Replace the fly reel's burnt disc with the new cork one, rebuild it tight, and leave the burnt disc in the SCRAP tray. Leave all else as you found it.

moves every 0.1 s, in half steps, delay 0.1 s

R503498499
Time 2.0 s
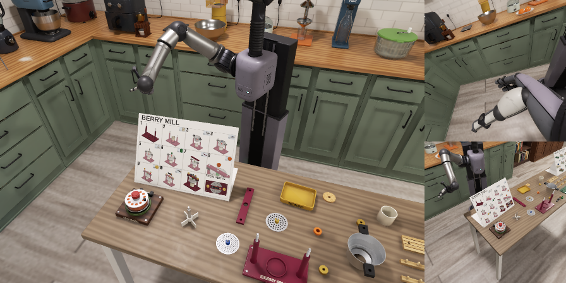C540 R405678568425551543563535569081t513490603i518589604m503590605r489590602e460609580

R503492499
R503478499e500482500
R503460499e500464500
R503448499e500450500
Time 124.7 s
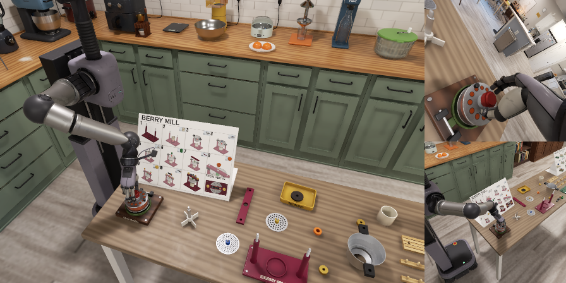C540 R424705421500600501503501400040t513513604i520566606m505566605r492534555e361619434

R501498503498374499500
R502500504498412499500e419540507
R504500505498454499500
hold
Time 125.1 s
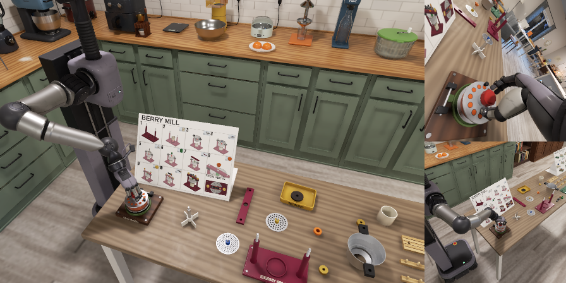C540 R424704421500600500570500428040t513513604i520566606m505566605r492534555e341625435

R503498502500498500500
hold
Rt500504500i500495500m500496500
Rt500511500i500488500m500489500
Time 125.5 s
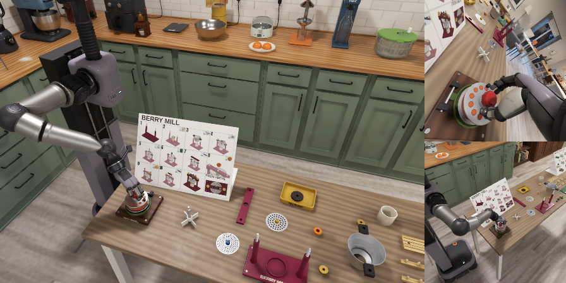C540 R424705422500600500574500433040t513513604i520566606m505566605r492534555e339626435

Rt500506499i499497499m500497499
Rt500501500i499497500m500497500
Rt500501499i499497499m500498499
Rt500510498i499491499m500493499r500500499
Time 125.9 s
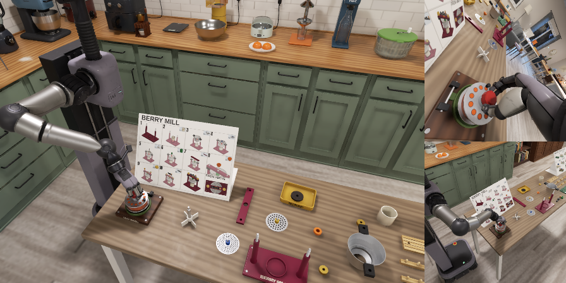C540 R424705422500600500574500433029t513519604i520560605m505560605r492534555e339626435

Rt501519495i499488497m500490497r500500497
Rt502522493i499487496m499489496
R499498502500508500500i499488497
R497498501500544500500r500500498
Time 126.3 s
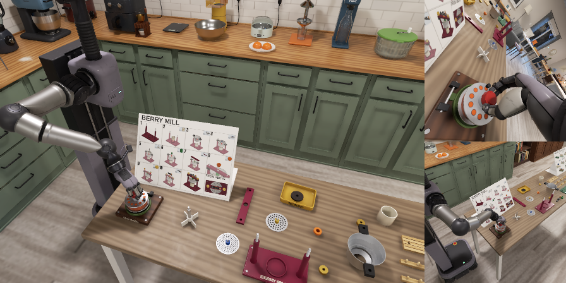C540 R424705422500600500573500432024t513521604i520557605m505557605r492534552e340627435

R498498499500586500500t502521494i498488497r500500498
R500498500500616500500r500500498
R502500501497628501500
R502500501497632501500r500500498
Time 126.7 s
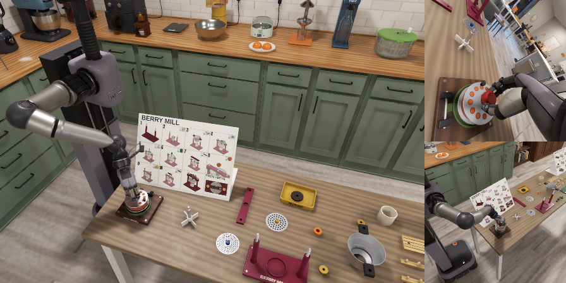C540 R424705421500600501521501402024t514520604i520557605m504556605r492534550e355621434

R501500503498632499500
R499498502498634499500
R499498502500634500500t502522493m501492497r500501498
R501498503500634500500
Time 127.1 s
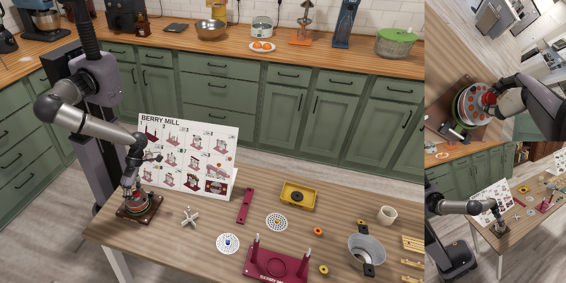C540 R424705421501600500443500418024t512520604i520556605m504556604r492534548e375619436

R501498503500632500500
R501500503500632500500
R501498503500634500500r500501500
R501498503500634500500
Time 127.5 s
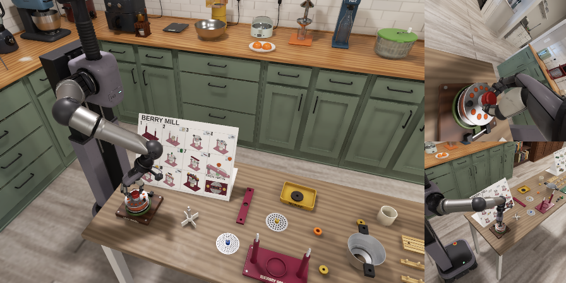C540 R424705421500600499403500476024t512520604i520556605m506557605r492535547e383623438

R501500503500632500500
R502500501500632500500
R502498501501632498500
R500498500501632498500
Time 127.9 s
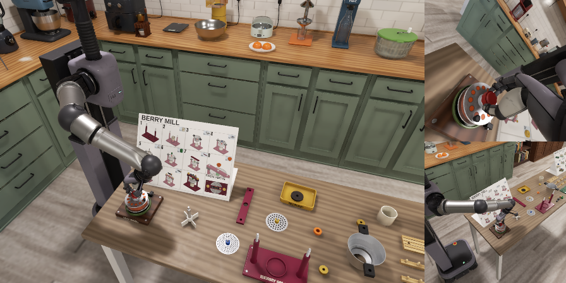C540 R424705422500600500416500555024t512521604i520557605m506557605r492536547e385629438

R500500500498632499500
R500500500500632500500
R500500500500632500500
R500500500500632500500
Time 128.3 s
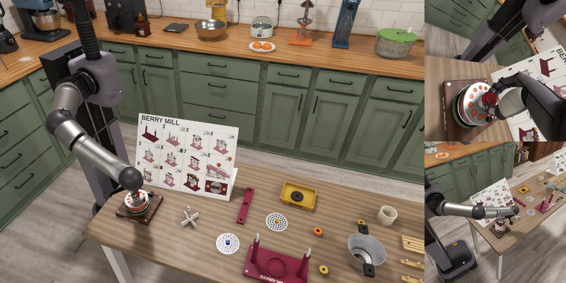C540 R424705422500600500483500599024t512521604i520557605m506557605r492536547e376632434

R500500500498634499500
R500500500498634499500t504521493
R497500501498632499500
R497500501499624497500
